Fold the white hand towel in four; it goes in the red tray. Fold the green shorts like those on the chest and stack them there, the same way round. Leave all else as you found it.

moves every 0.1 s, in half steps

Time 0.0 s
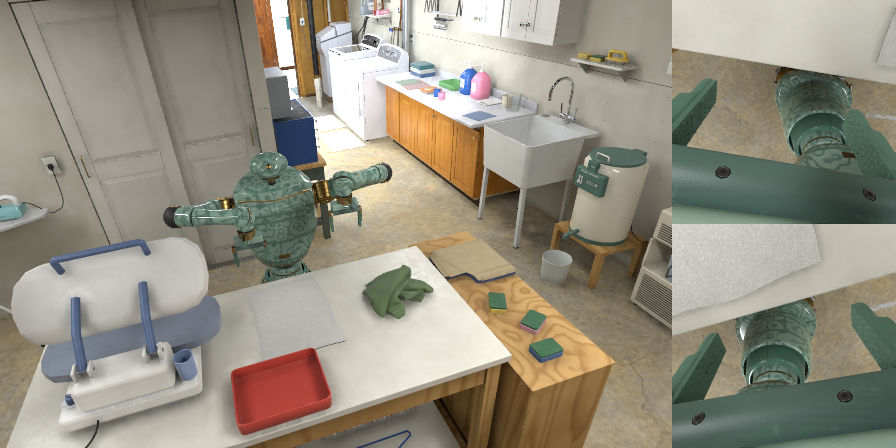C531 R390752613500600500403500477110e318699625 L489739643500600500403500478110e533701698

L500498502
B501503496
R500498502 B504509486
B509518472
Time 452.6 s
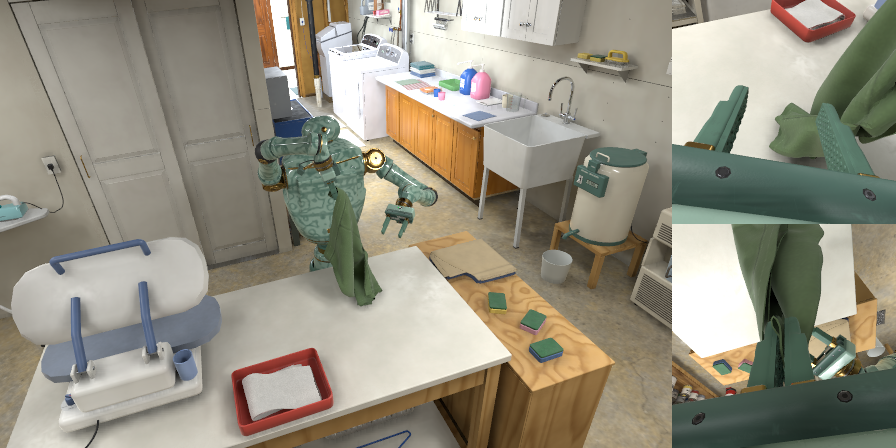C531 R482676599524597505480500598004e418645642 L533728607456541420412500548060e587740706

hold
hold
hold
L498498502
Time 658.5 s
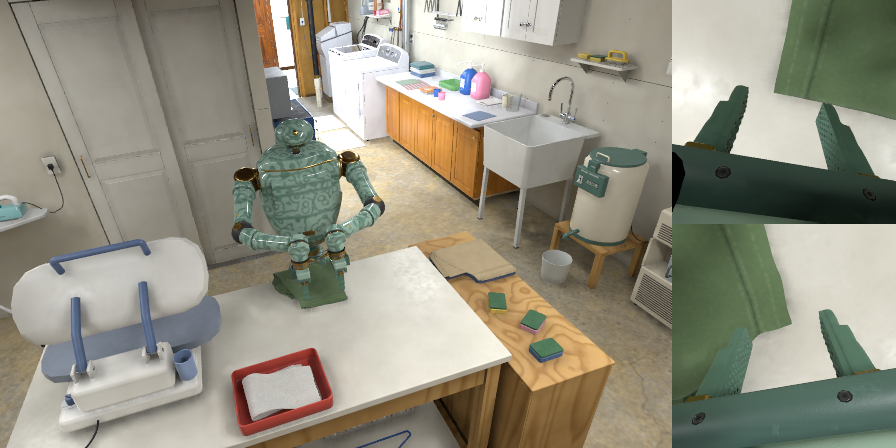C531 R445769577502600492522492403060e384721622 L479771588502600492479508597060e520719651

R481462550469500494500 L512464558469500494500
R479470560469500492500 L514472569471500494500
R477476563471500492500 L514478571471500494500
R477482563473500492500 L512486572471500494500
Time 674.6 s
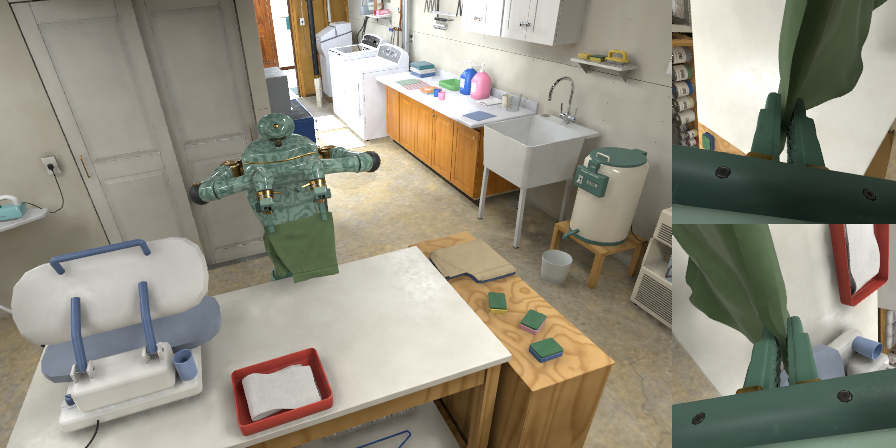C531 R417712604513581444518442420008e341687648 L468714618512582444482557580007e519683689

hold
hold
hold
hold
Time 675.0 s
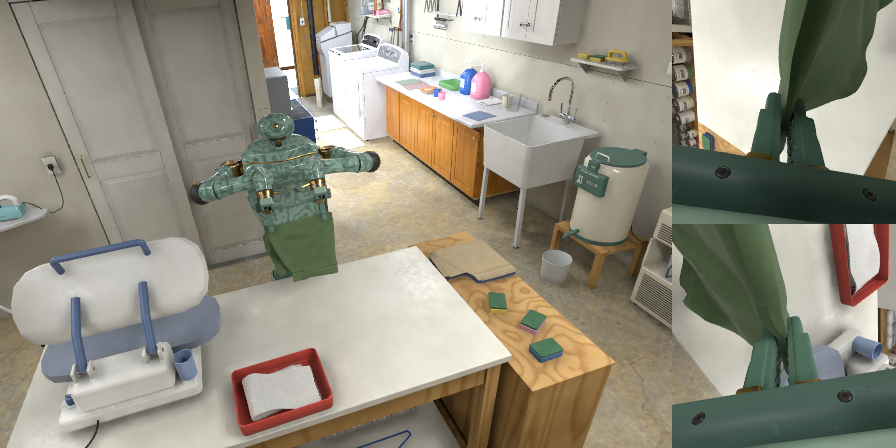C531 R417712604513581444518442420008e341687648 L468714618512582444482557580007e519683689

hold
hold
hold
hold
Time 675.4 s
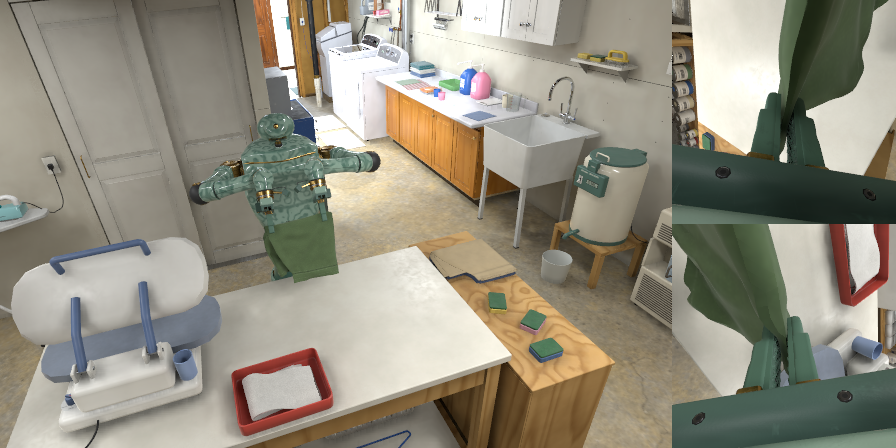C531 R417712604513581444518442420008e341687648 L468714618512582444482557580007e519683689

hold
hold
hold
hold
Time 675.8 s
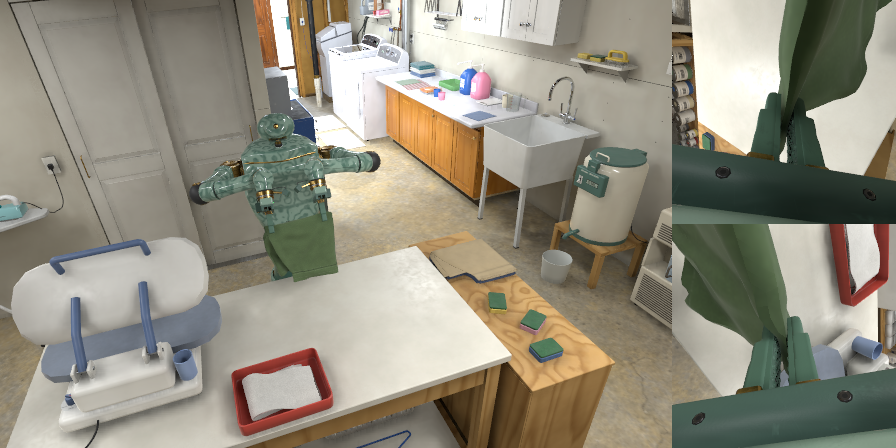C531 R417712604513581444518442420008e341687648 L468714618512582444482557580007e519683689

hold
hold
hold
hold
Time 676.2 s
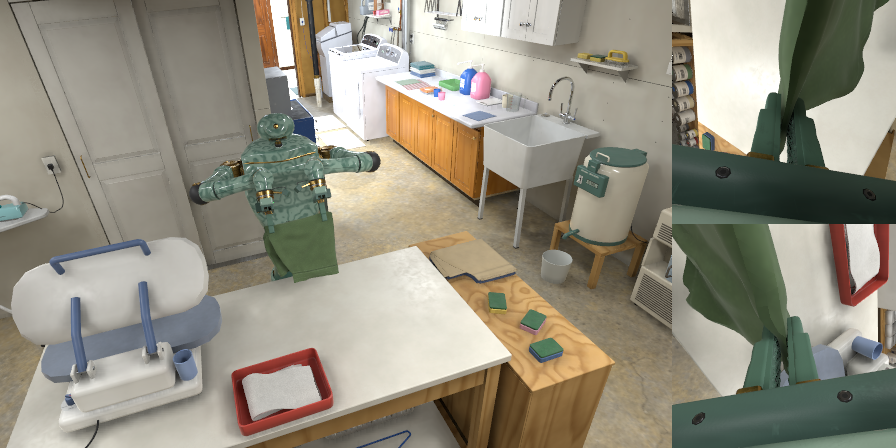C531 R417712604513581444518442420008e341687648 L468714618512582444482557580007e519683689

hold
hold
hold
hold
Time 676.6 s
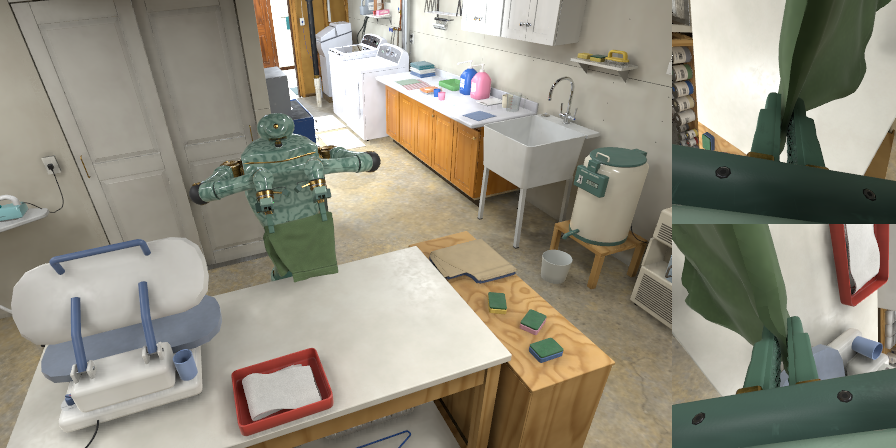C531 R417712604513581444518442420008e341687648 L468714618512582444482557580007e519683689

hold
B500502500
B500506500
B500510500
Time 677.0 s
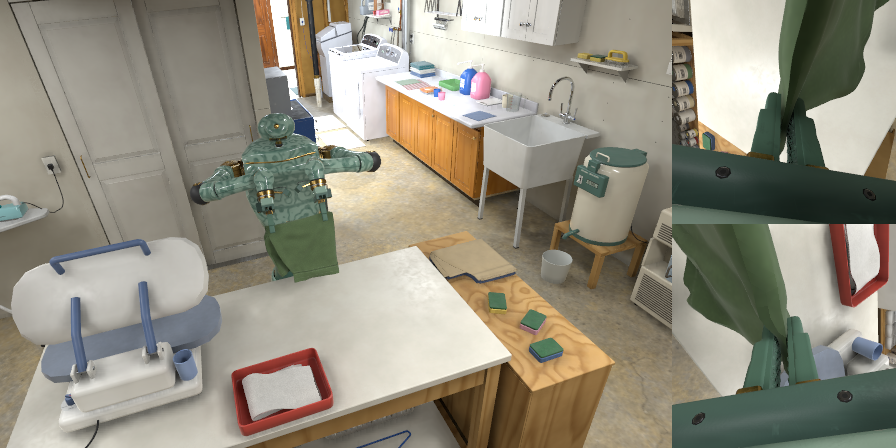C531 R419712604513581444517442420008e342687648 L469714618513582444482557580007e520683690

B500515500
B500521501
B500526501
B500530500
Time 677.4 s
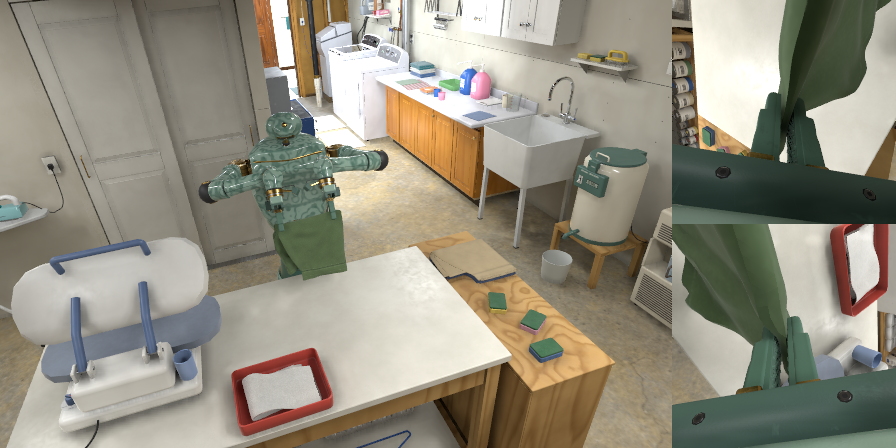C531 R428712606513581444518442420008e351687650 L479714621513582444482557580007e529683692

B501534500
B501539501
B501543501
B501546501
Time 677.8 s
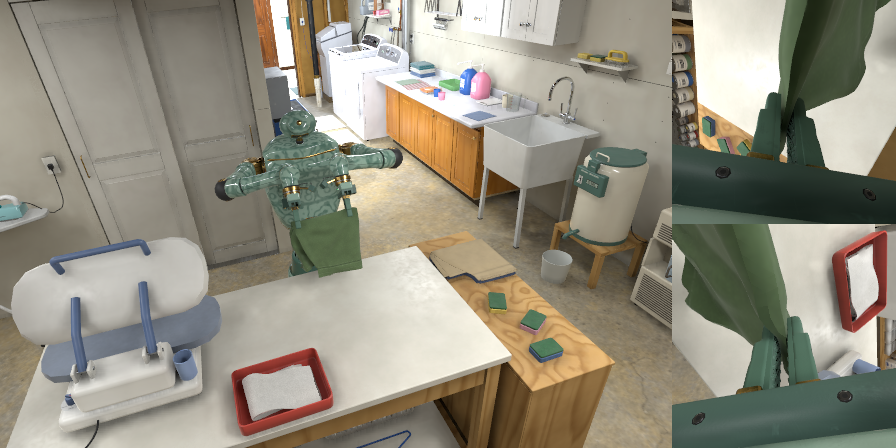C531 R443712609513581444518442420008e367687653 L493714623513582444482557580007e545683695

B501550501
B500554501
B501556501
B501559501
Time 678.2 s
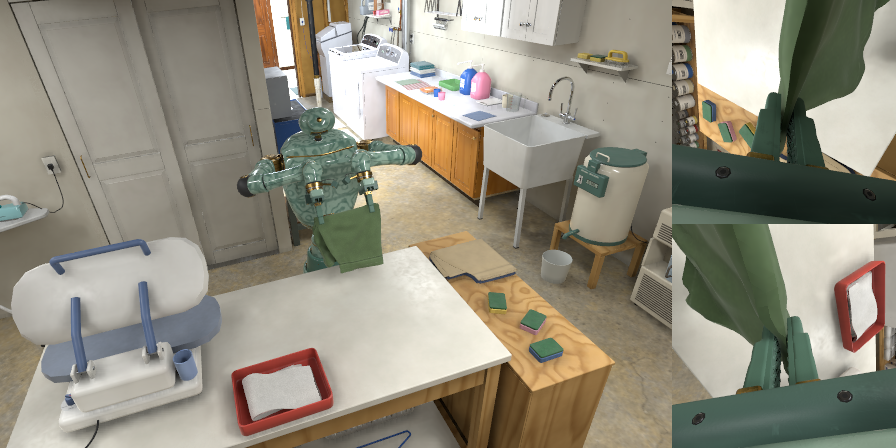C531 R468712614513581444518442421008e389687658 L519714629513582444481557580007e567683700

B501561501
B501563501
B501565501
B501565502
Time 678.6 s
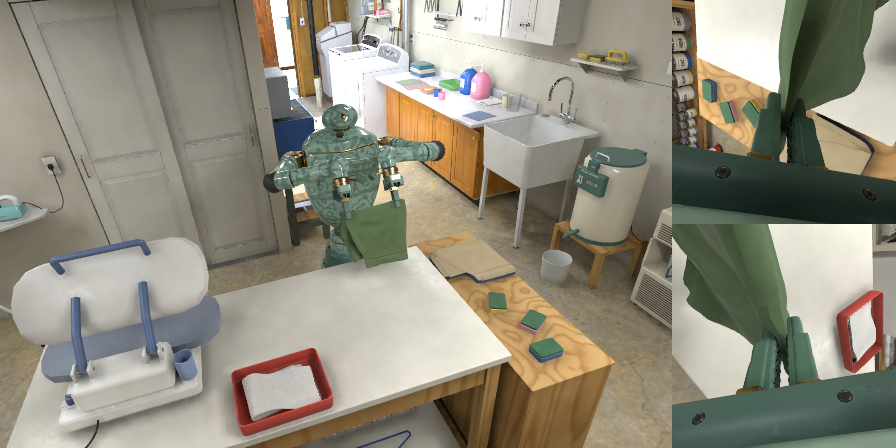C531 R496712620514581444518442421008e416687663 L546714635513582444481557580007e593683706

B501565502
B501567501
B501567501
B501567501
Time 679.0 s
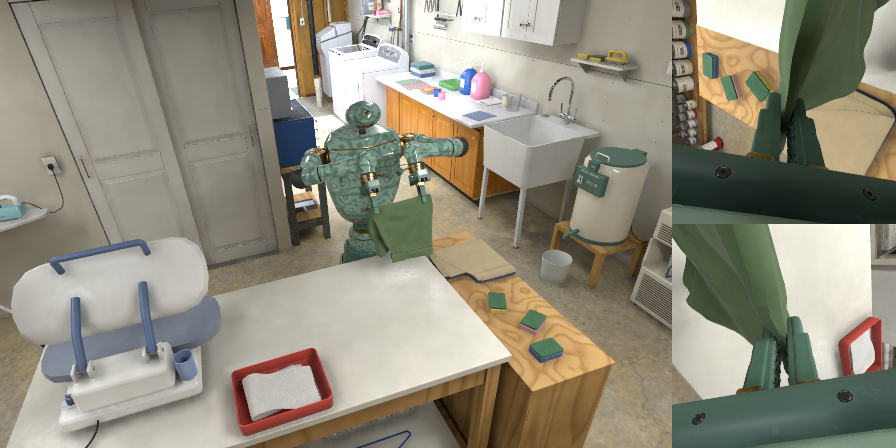C531 R524712626514581444519442421008e444687669 L574714641513582444481557580007e621683712

B501565501
B501563501
R496498501502500500500 B501562501
B501561501
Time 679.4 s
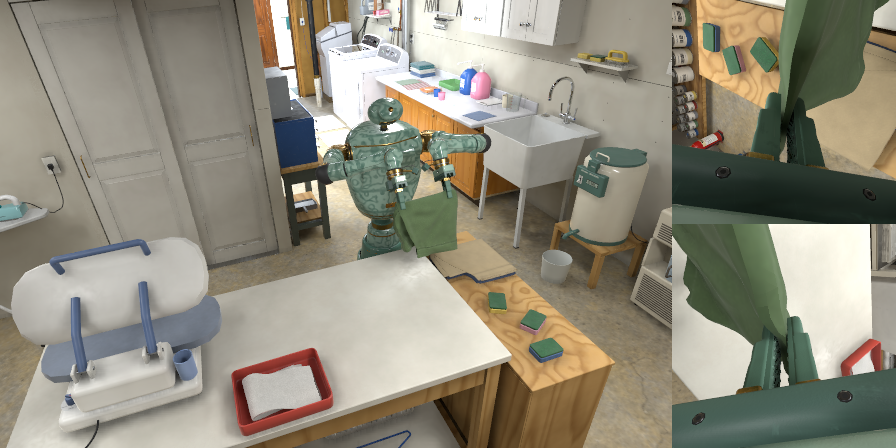C531 R551712632514582444519443420008e471687675 L601714647513582444481557580007e648683719

B501558502
B501556502
B501553501
B501549500
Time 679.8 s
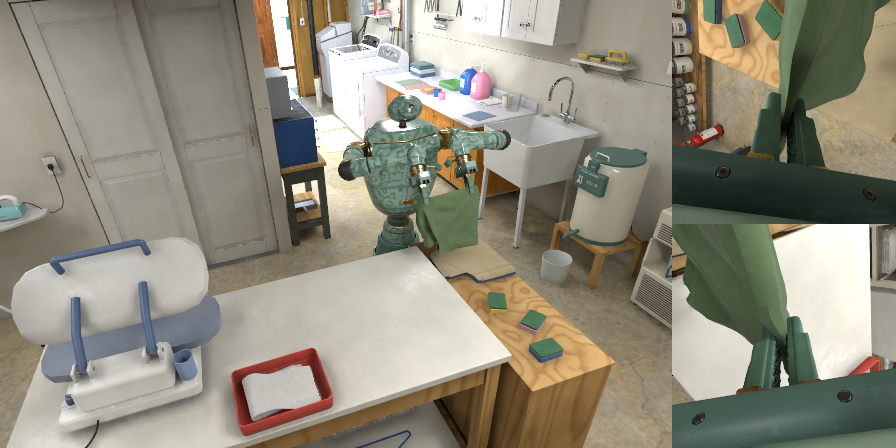C531 R574712637514582445519443420008e495686679 L624714653514582445480557580007e672683724

B500546501
B500542501
B501538501
B501534501
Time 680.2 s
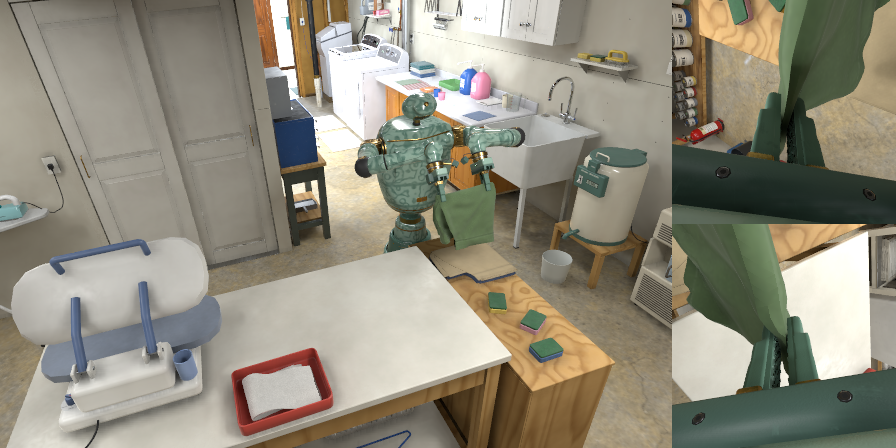C531 R592712641514582445520443420008e513686683 L642714657514582445480557580007e690683729

B500529500
B500524500
B500520501
B500515501
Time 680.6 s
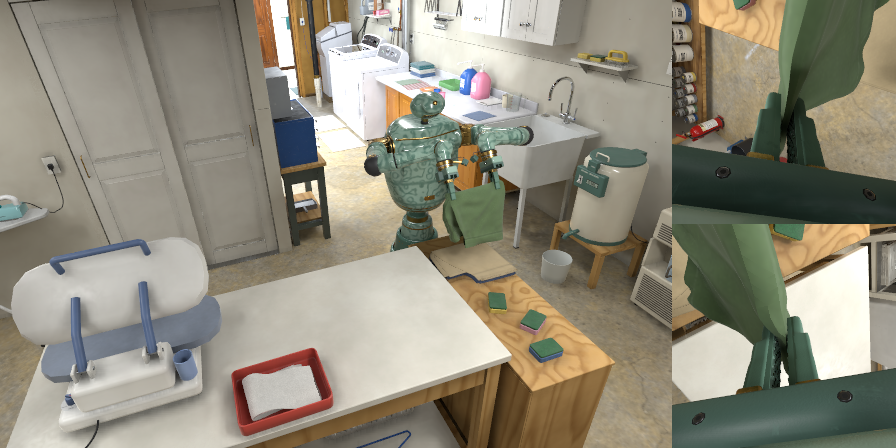C531 R601712644514582445520443420008e524686686 L652714659514582445480557580007e700683731

B501510500
hold
hold
hold
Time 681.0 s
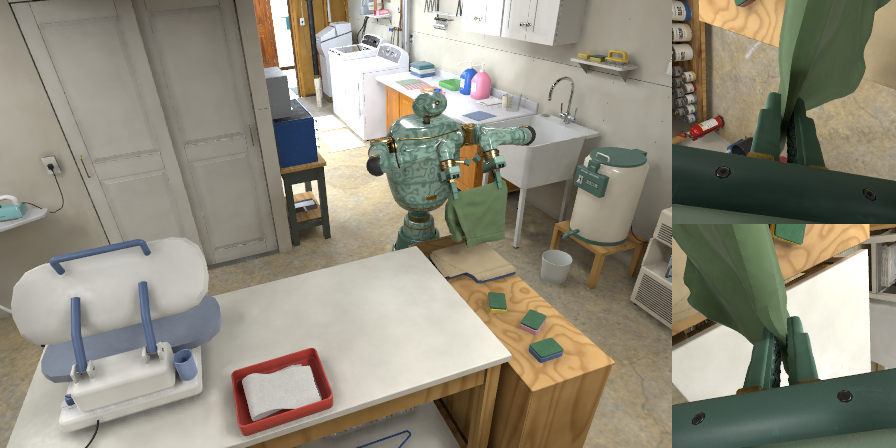C531 R603712644514582445520443420008e526686686 L653714659514582445480557580007e703683732

hold
hold
hold
hold
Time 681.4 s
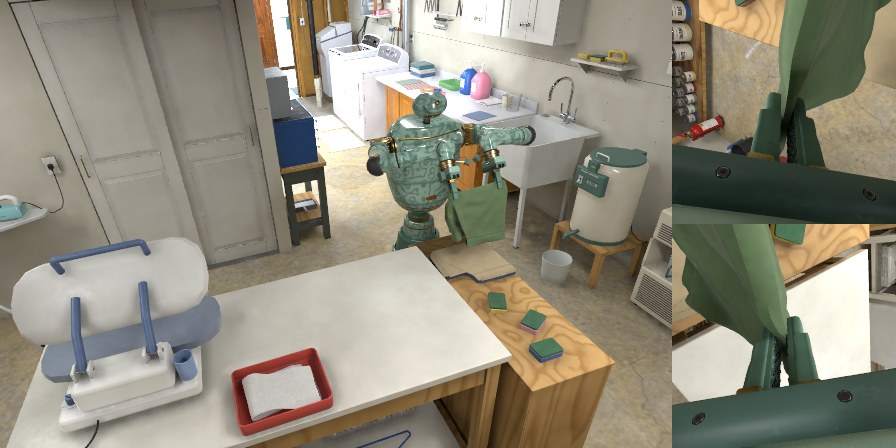C531 R603712644514582445520443420008e526686686 L653714659514582445480557580007e703683732

hold
R500498502 L500498502
hold
hold
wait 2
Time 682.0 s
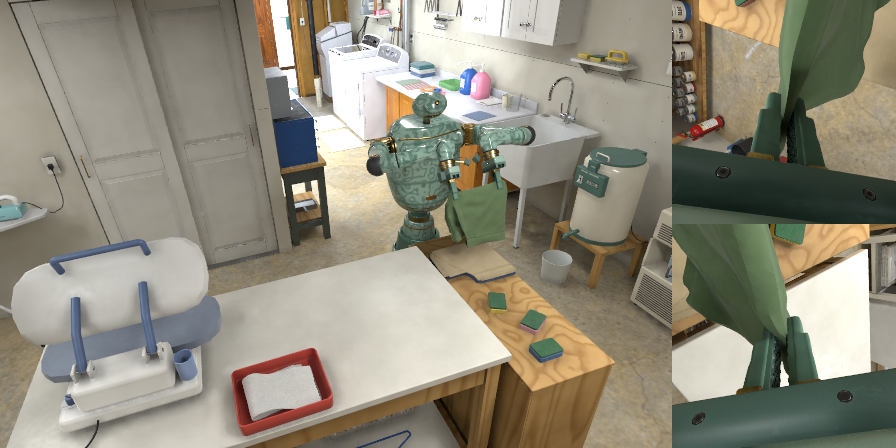C531 R603712644514582445520443420008e526686686 L653714659514582445480557580007e703683732

R501500494 L503500494
R504504484 L506504485
R508508475 L508508475498500500500
R510510469498500500500 L511508467
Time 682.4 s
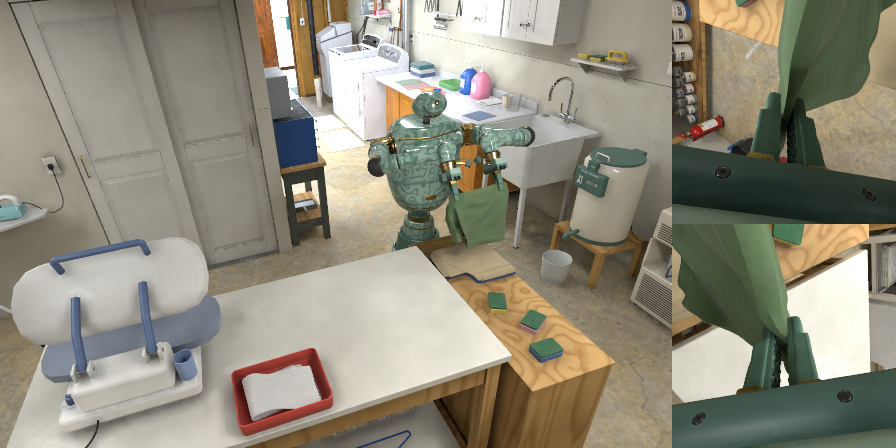C531 R604713641514582445520443420008e528688686 L654715656514582444480557580007e702684731

R511510467 L511508463
R509510465496502499500 L511510463498502500500
R509514465 L509512465496502499500
R511514465 L511512465
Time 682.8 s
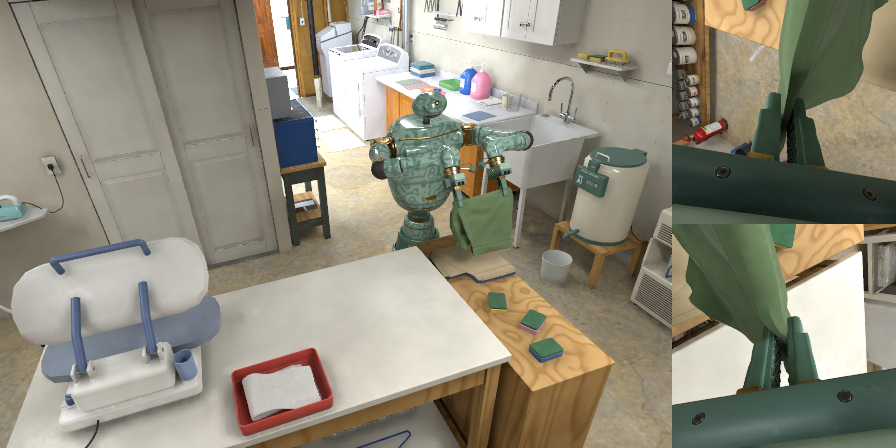C531 R606716633514581443519442421008e532691685 L656718648514581443481558579007e700688728

R511514467498500500500 L511512465
R509514467496500499500 L511514465498500500500
R509514467 L509514465496500499500
R511516467 L509514465
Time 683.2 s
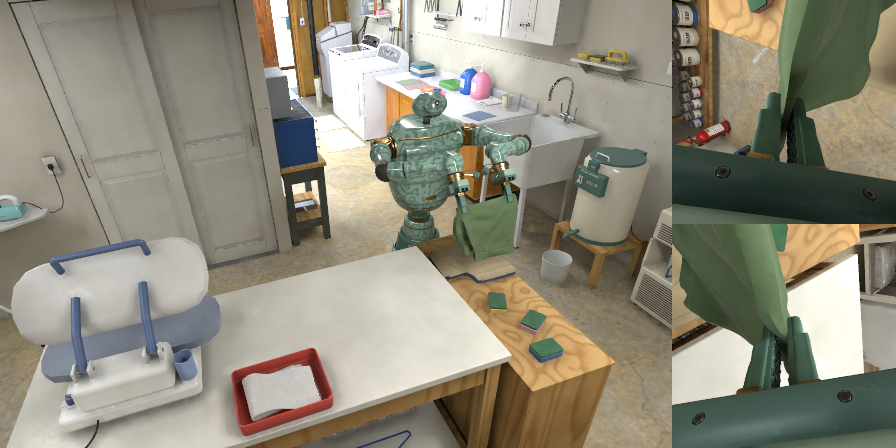C531 R608719626514581442519441422008e536694685 L658721641514581443481559579007e697691726

R509516467496502499500 L509514465496500499500
R509516465 L511514465
R509514465 L511514465496500499500
R511514467496500499500 L509514465
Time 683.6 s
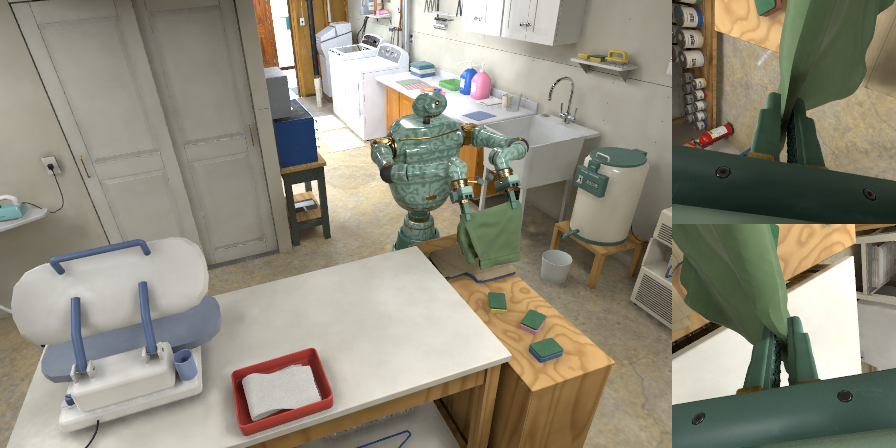C531 R611724617514580441518440422008e541696685 L661725633514580441481560577007e693694724

R509516467 L509514465496500499500
R509516467496500499500 L509514465
R509518467 L509516467496500499500
R508522471496498499500 L508520471
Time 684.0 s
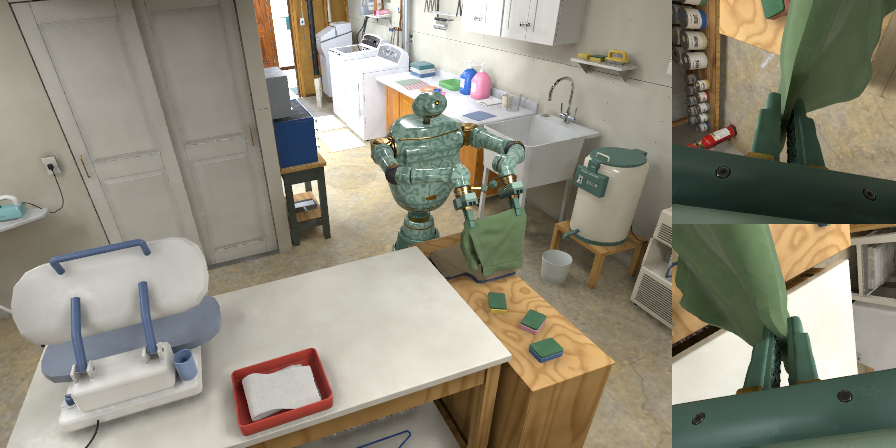C531 R612727611514579440518438423008e547698685 L662729626514579440482561577007e688697721

R507528479 L505526479496500499500
R504532488 L504532486
R503536496 L503536496
R500538502 L500536500
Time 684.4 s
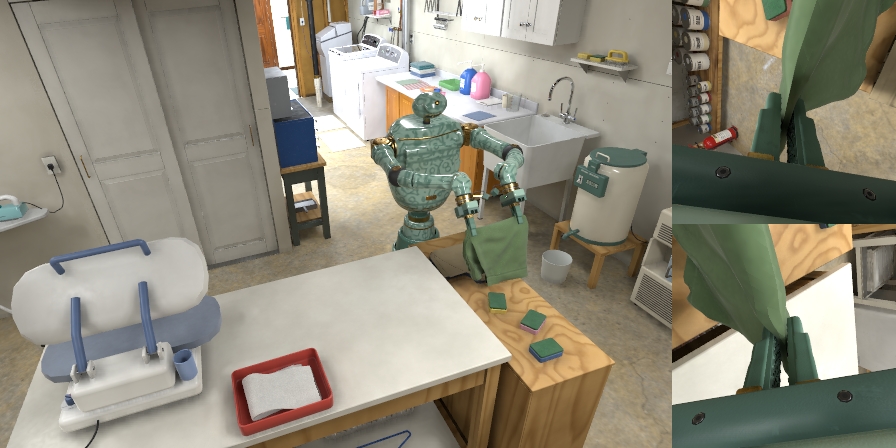C531 R614735606514578439518437424008e550702685 L664737621515578439482563576007e687701720

R500530502 L500530502
R500520502 L500520502
R500510502 L500510502
hold
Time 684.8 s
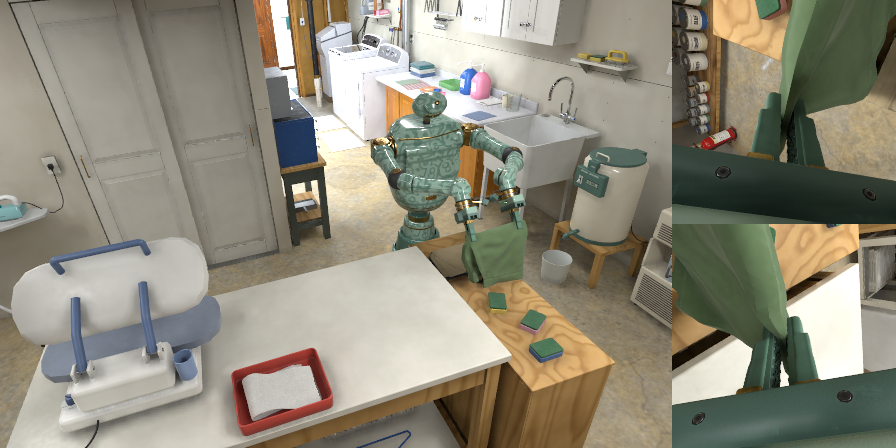C531 R614740606514578439518437424008e549705686 L664742621515578439482563575007e687704720

hold
hold
hold
hold
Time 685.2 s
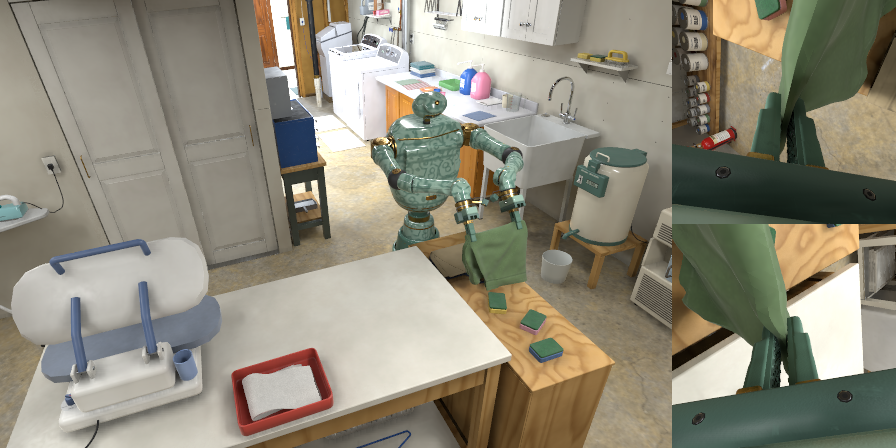C531 R614740606514578439518437424008e549705686 L664742621515578439482563575007e687704720

R500496502 L502494502
hold
R500496502
hold
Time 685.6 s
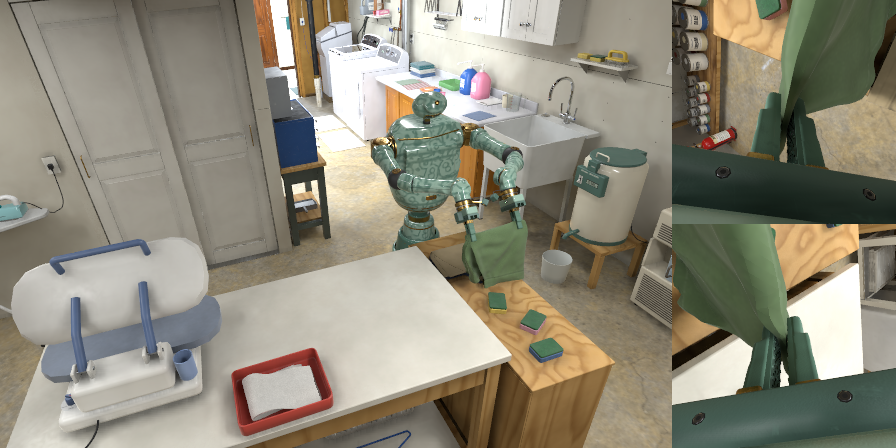C531 R614740606514578439518437424008e549705686 L664741621515578439482563575007e687703721

hold
hold
hold
hold
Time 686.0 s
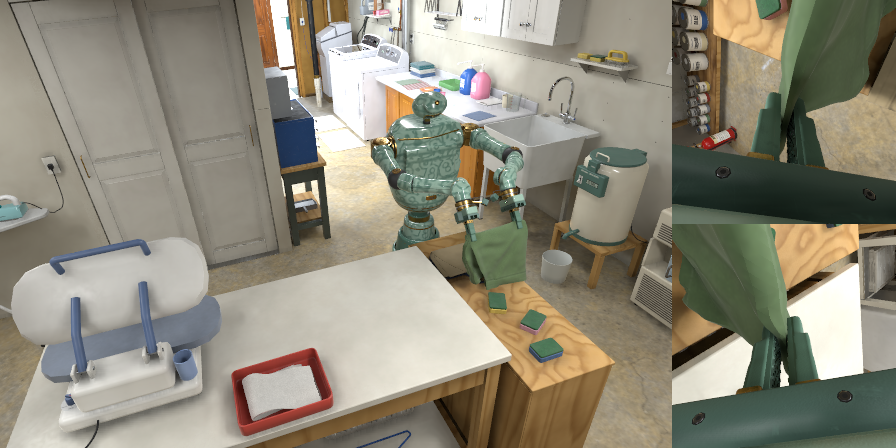C531 R614740606514578439518437424008e549705686 L664741621515578439482563575007e687703721

hold
hold
hold
hold
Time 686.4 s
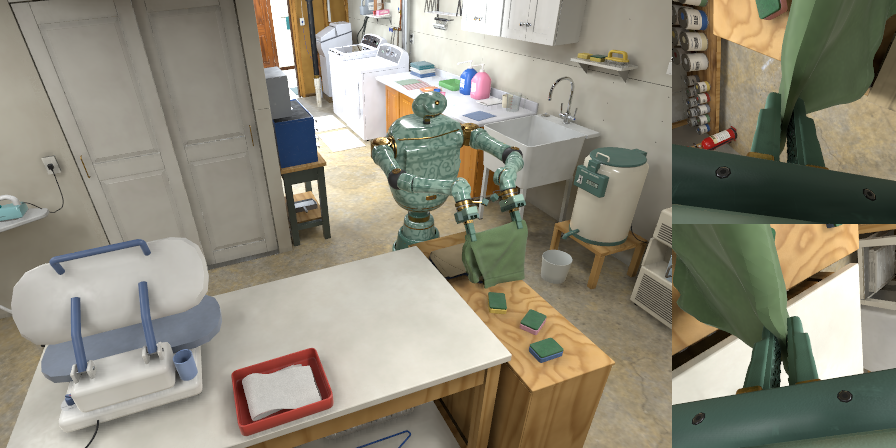C531 R614740606514578439518437424008e549705686 L664741621515578439482563575007e687703721

hold
hold
hold
hold
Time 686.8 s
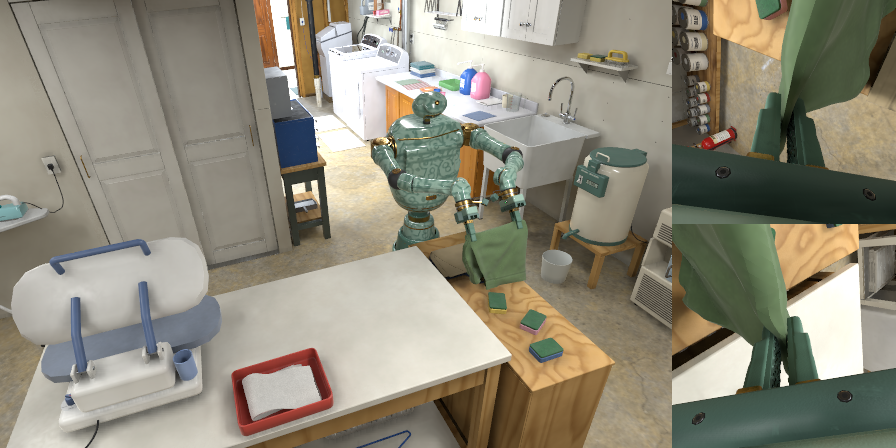C531 R614740606514578439518437424008e549705686 L664741621515578439482563575007e687703721

hold
hold
hold
hold
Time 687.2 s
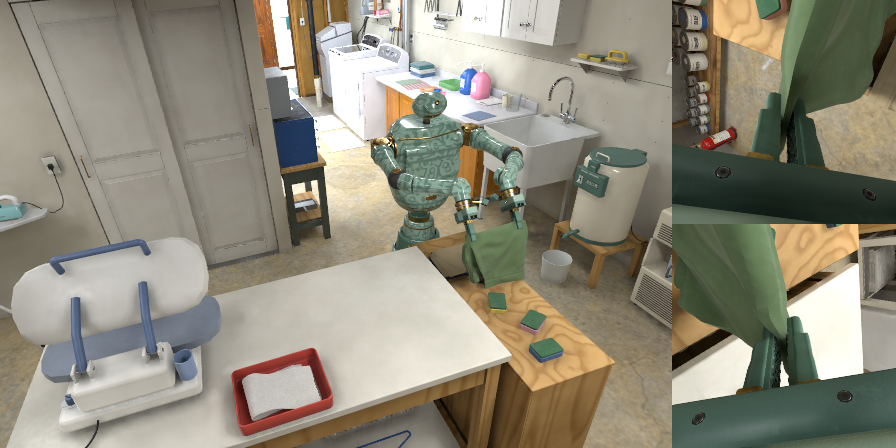C531 R614740606514578439518437424008e549705686 L664741621515578439482563575007e687703721

R499502504 L499502504
R499508506 L499510506
R497516508 L497516508
R497520510 L497520510
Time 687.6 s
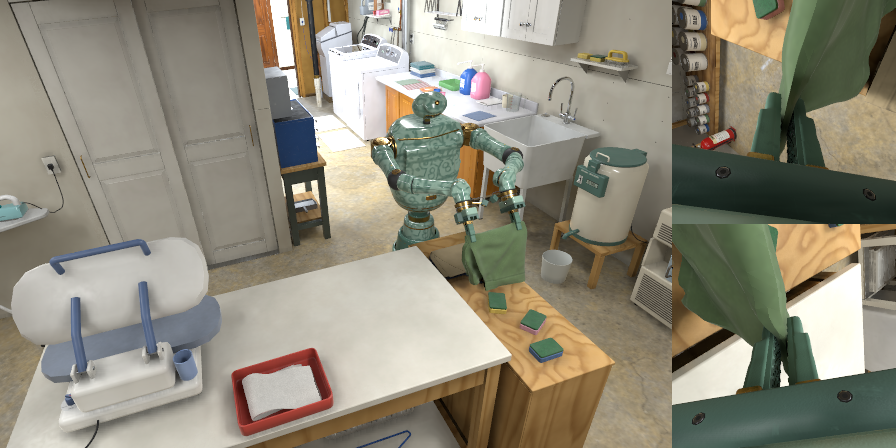C531 R614742607514578439518437424008e549706685 L663744622515578439482563575007e687705721

R496522512 L498522512
R496520512 L498522512
R498520512498500498500 L498522514
R496520514 L496522514
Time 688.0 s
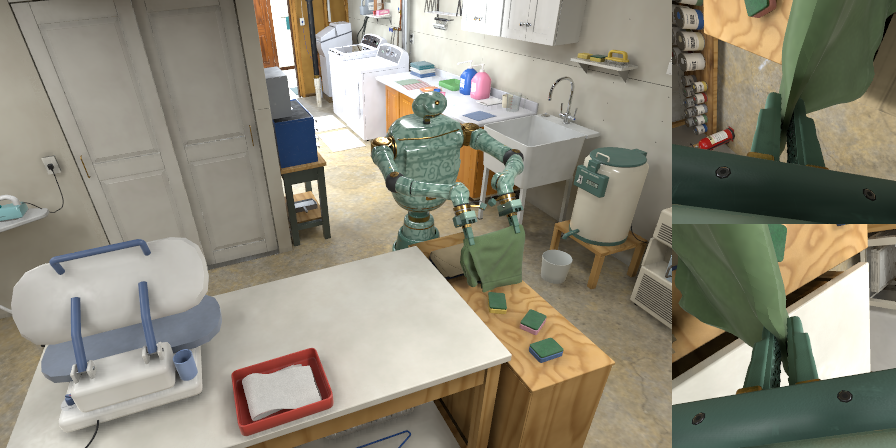C531 R613747609515577439518437425008e546709686 L663749624515578439482563575007e689708722

R496520516 L496522516e511504506
R496520516 L496520516
R496520516 L496518516
R495520518e486506500 L495520518
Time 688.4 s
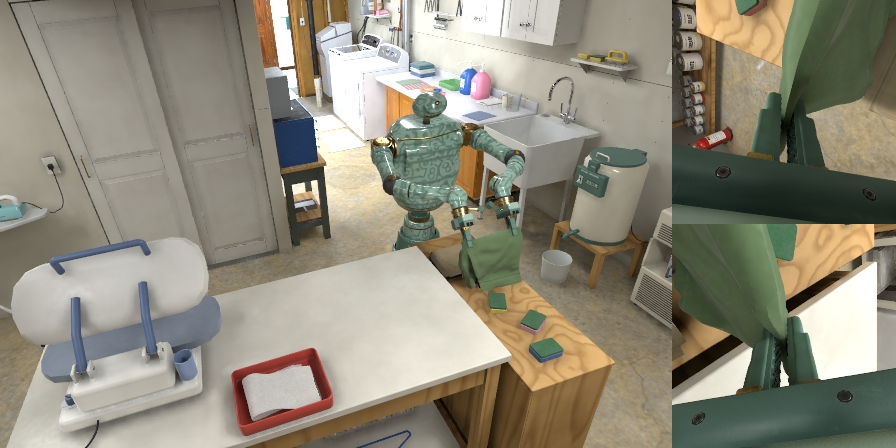C531 R612752612515577438518436425008e543712686 L662754627515577438482563575007e691709723

R493518517e486504500 L497518518
R495516518498500500500 L495516520498500500500
R495516521 L495516521
R495516521 L495518521
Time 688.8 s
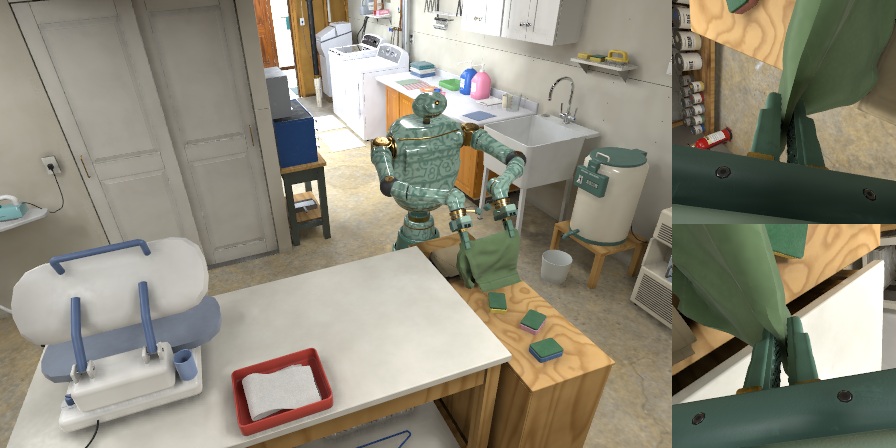C531 R611756616515577437518436425008e540713686 L661758631515577438482564575007e694711725

R493514521498500500500 L495514521500500500500
R495512523 L495512521498500500500
R493510523498500500500 L495510523498500500500
R495510523498500500500 L495510523498500500500
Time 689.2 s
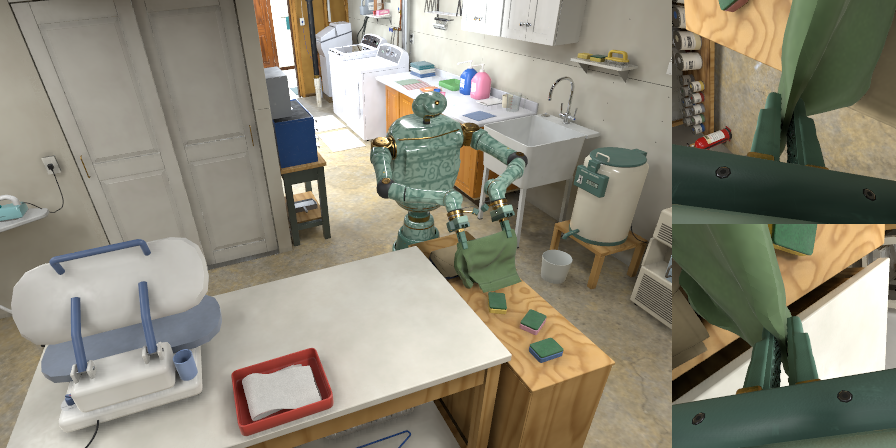C531 R610759620515576436517435426008e536716686 L660761635515576437482565574007e697713727

R494508525 L493510523498500500500
R493506523498500500500 L495508523498500500500
R495504520498500498500 L495504521498500498500
R496504516 L496504516
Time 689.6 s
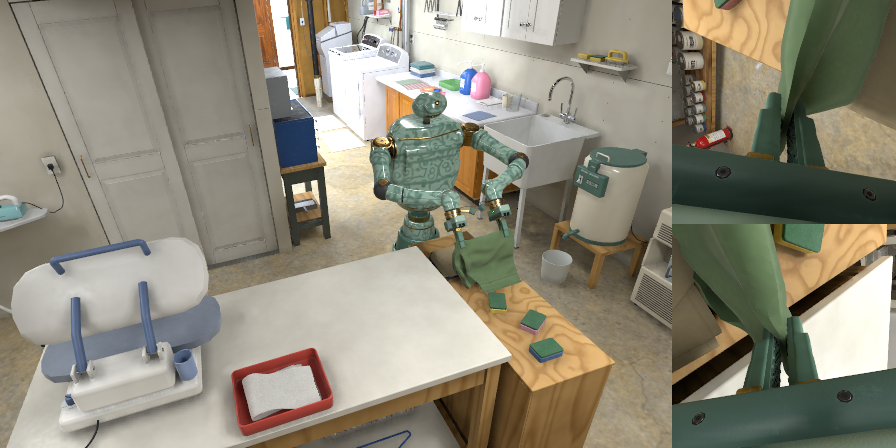C531 R609760625516575435517434427008e533717687 L659762640515575435483566573007e699715729

R497502508498500500500 L499502508
hold
L500498502
L500498502498500500500
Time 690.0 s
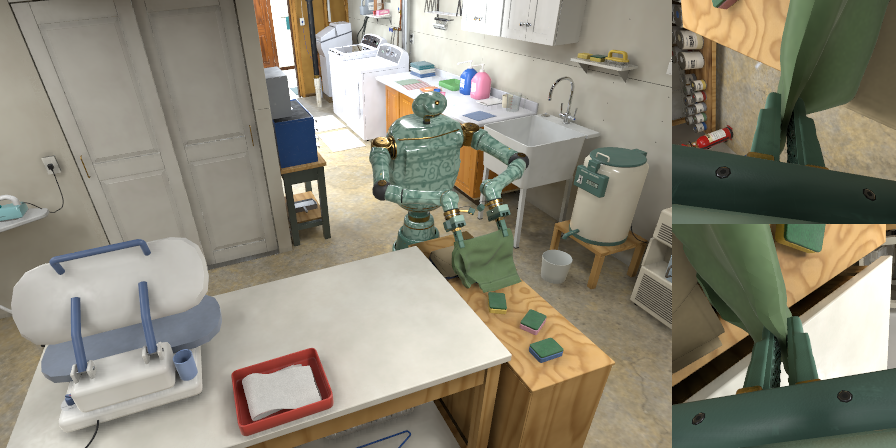C531 R609761626516574435517433428008e532718687 L659763641516575436483566573007e699715730

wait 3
R500498502
hold
L500500500
hold
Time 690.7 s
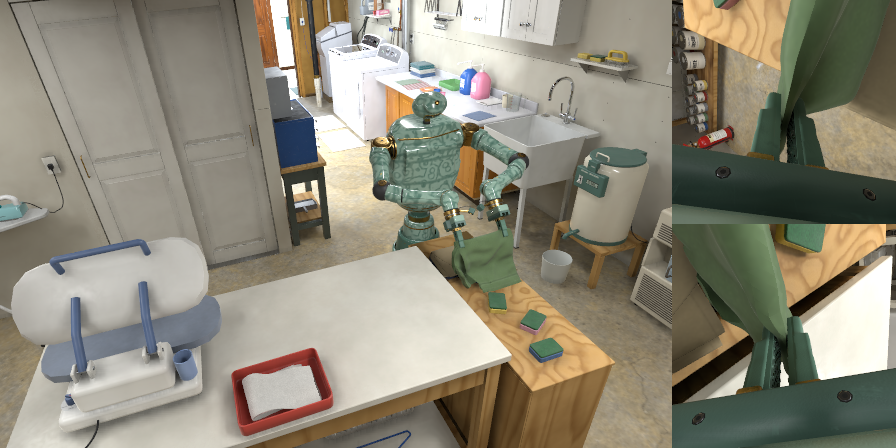C531 R609761626516574435517433428008e532718687 L659763641516574435483567572007e699716730

hold
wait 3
R499500508 L499498508
R496500514498500500500 L498500514498500500500
R495502521496502499500 L497502522
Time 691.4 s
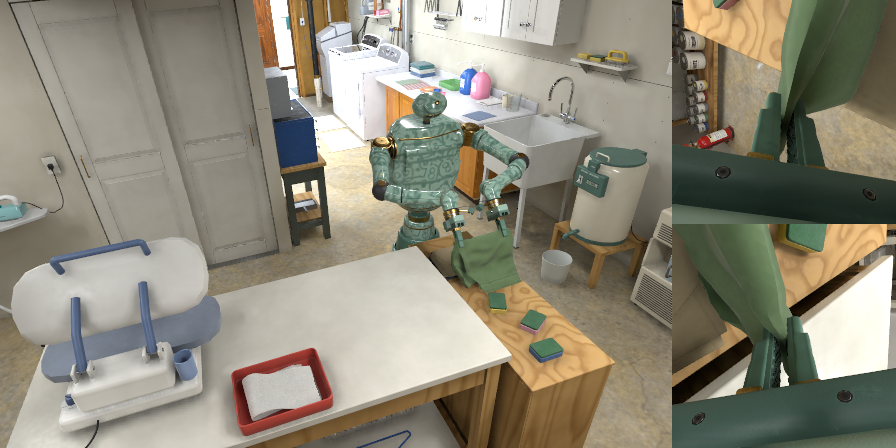C531 R608761627516574434517433428008e531718687 L658763642516574434483567572007e700716730

R494504525496502499500 L494504527496500499500
R494506527496500499500 L494506529496500499500
R494508529496500499500 L496508530496500499500
R494510529496500499500 L494508527496500499500
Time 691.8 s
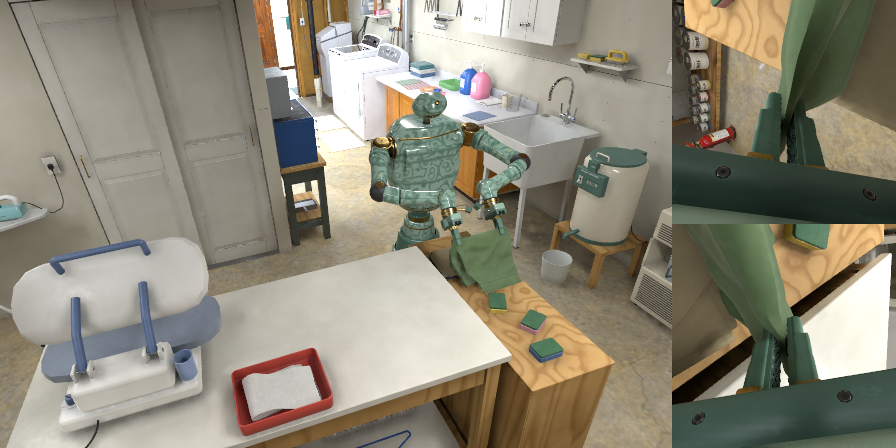C531 R607763633516572432516430430008e528720688 L657765648516572432484569570007e703718733

R494510529496500499500 L494508527494498499500
R494508527494500499500e487504504 L496508528494498499500
R494510527 L494510529496500499500
R494510525496500497500 L494510527496500499500
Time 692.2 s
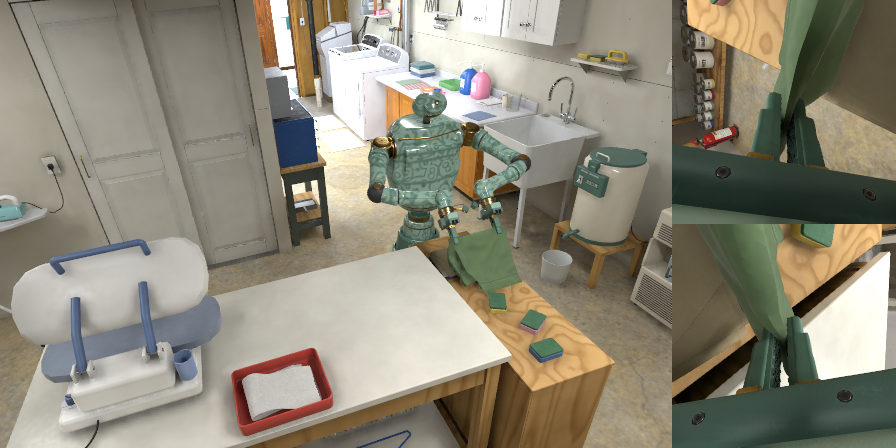C531 R606765638516569430516428433008e526722689 L656767654516569430484572567007e705720736

R492514527494500499500 L494512525494500497500
R492512525494500499500 L494514525494500497500
R494512525494500499500 L494514525494500499500
R494514525494500499500 L494514525494500499500
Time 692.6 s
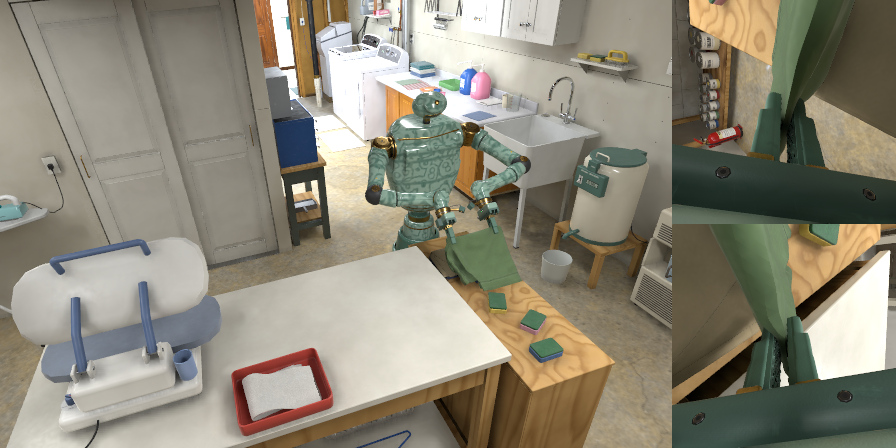C531 R605768644517566427515425435008e523725691 L655770659517567427485575565007e706723738

R494514525494500499500 L492514525494500499500
R493516523494500497500 L493516523494500499500
R493516523494500497500 L493516523494500497500
R492516525494500499500 L495516523494500497500
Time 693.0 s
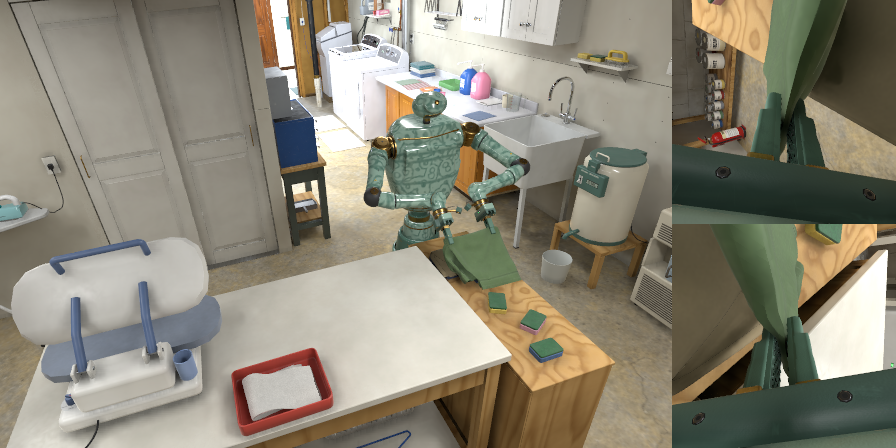C531 R603772649518563425514423438008e521729693 L653773664518563425485577562007e706727740

R495516523494500499500 L495518523494500499500
R495518523494500499500 L495518523494500499500
R495518523 L493518523494500499500e499514506
R493518523496500497500 L493518523494500499500
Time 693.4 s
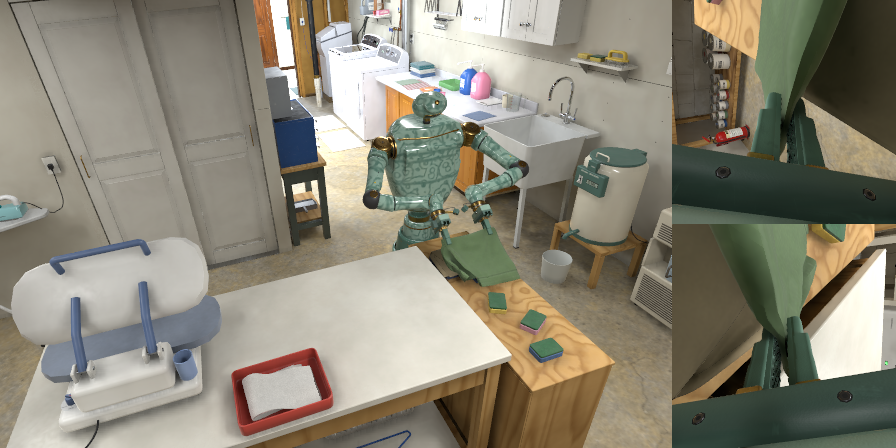C531 R602776653518560422514420441008e520733695 L652777669518560422486580558007e706731742

R493518521494500497500e495512507 L495518521494500499500
R495518521494500499500 L495518521494500499500
R495516521494500499500 L495518521
R495514518 L495516518496500499500
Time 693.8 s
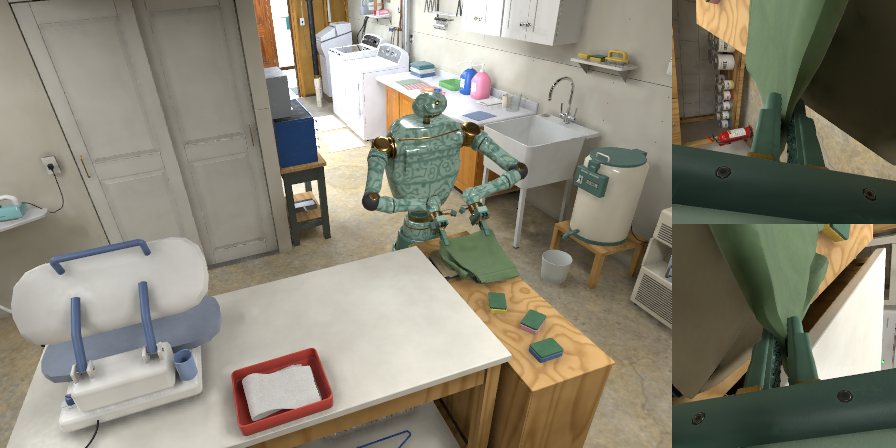C531 R601779657519558420513418444008e519736696 L651781672518557420487582556007e706734745

R496510514498500500500 L496510512
R497506508498500500500
L499500504
hold
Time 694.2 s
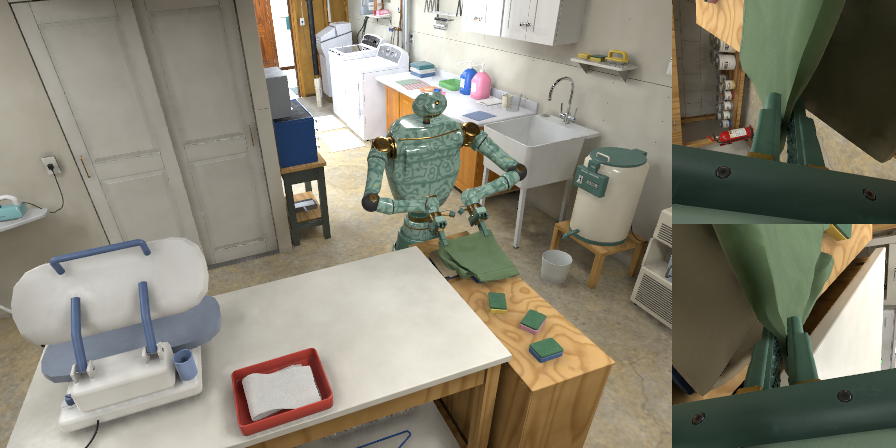C531 R600782659519556419513417445008e519737697 L650783674518556419487583555007e706736746

hold
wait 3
R499502506 L499502504
R499506510 L497506508
R496510514502500500500 L496512514500498498500
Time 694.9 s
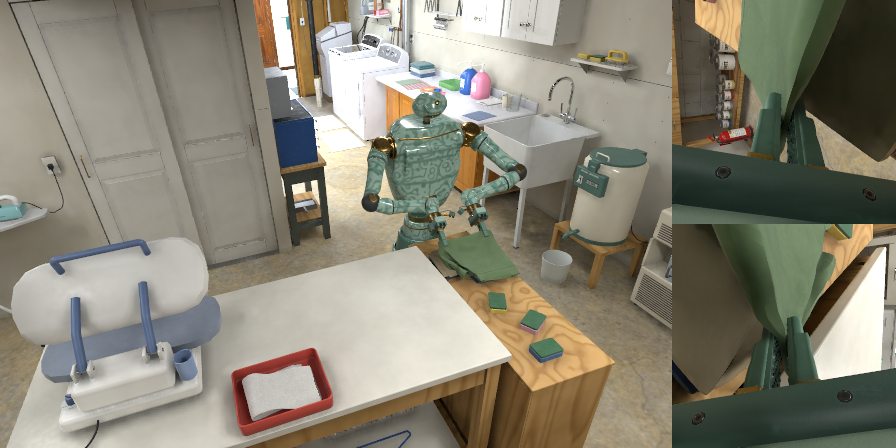C531 R600782660519556419513417445008e519738698 L650784675518556419487583555007e706736746

R493514517 L493514517
R493516517502500500500 L493516517502500500500
R495516518504500501500 L496518516504500501500
R495518518 L496518516
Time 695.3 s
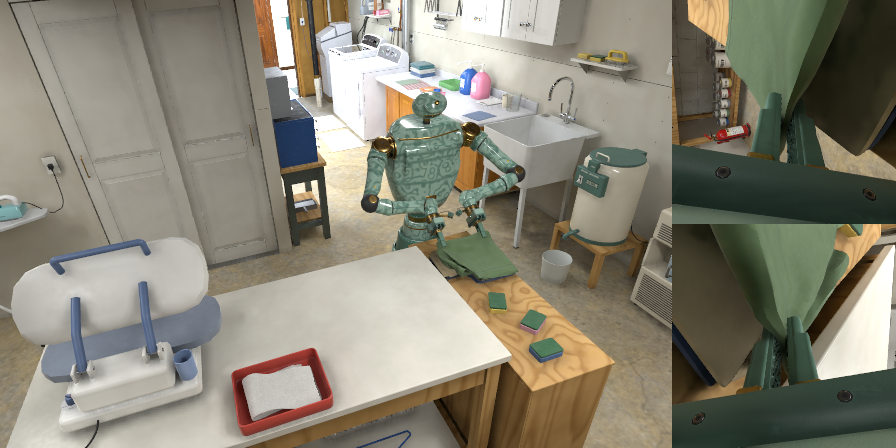C531 R599785663519557420513418444008e518740699 L649787678519557420487582556007e705739747

R495520518504500501500 L496520516502500500500
R494518515504500501500 L496520516504500501500
R496518514504500501500 L498518516e498502500
R496516512504500501500 L496516514504500503500
